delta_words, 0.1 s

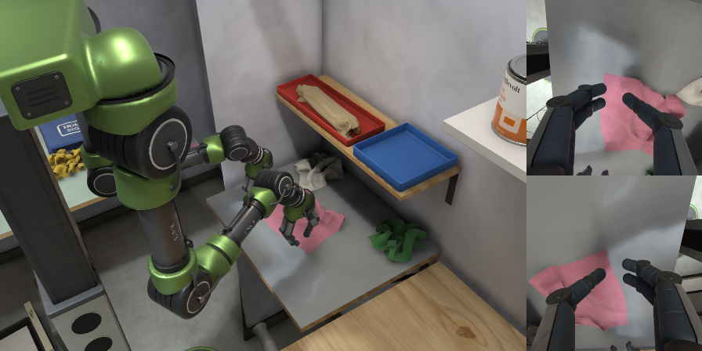R 33 1025 955, 0 100 0, -86 0 -51, 23, tips 0 -21 146, 12 19 147, -12 19 146. L -75 1025 1139, -1 100 0, 80 0 59, 22, tips 0 20 145, 12 -19 146, -12 -19 146. Base. Camera 1997, -4 64 77, 100 7 0

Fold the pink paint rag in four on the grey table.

R right 1 down 2 away 1 tipaway 0 close 1t500500500i500500500m500500500 L left 1 down 2 tipaway 0 open 1t500500501i500500500m500500500 B500500500
